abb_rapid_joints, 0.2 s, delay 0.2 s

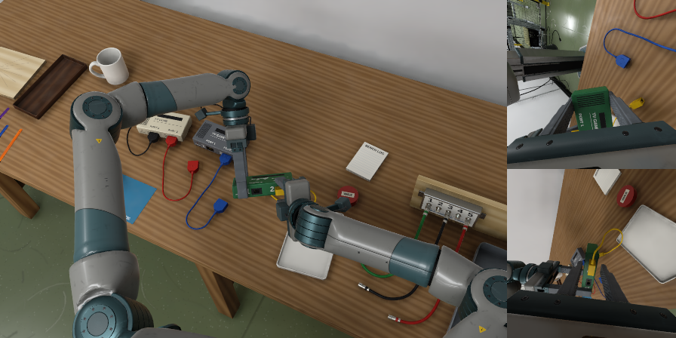R joints 84 5 -93 109 -136 56 -20, 553 261 972, 38 65 -65, -51 -44 -74, 44. L joints 102 54 -122 81 138 -90 148, 523 361 933, -50 -44 -75, 55 50 -67, 77. Torso joints 684. Camera 68 -187 2090, 37 41 -84, 62 -78 -10
T_ROB_R: MoveAbsJ [84.5,5.0,-93.0,108.6,-136.3,56.0,-20.3], vmax, fine, tool0;
T_ROB_R: g_MoveTo 43.7;
T_ROB_L: MoveAbsJ [102.4,53.6,-122.2,81.2,138.0,-90.4,148.5], vmax, fine, tool0;
T_ROB_L: g_MoveTo 77.4;
Set_torso [684.4];

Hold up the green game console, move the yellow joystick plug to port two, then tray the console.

T_ROB_R: MoveAbsJ [84.9,6.1,-92.4,110.3,-135.8,56.0,-20.2], vmax, fine, tool0;
T_ROB_L: MoveAbsJ [102.5,53.7,-122.2,81.2,138.1,-90.4,148.3], vmax, fine, tool0;
T_ROB_L: g_MoveTo 67.3;
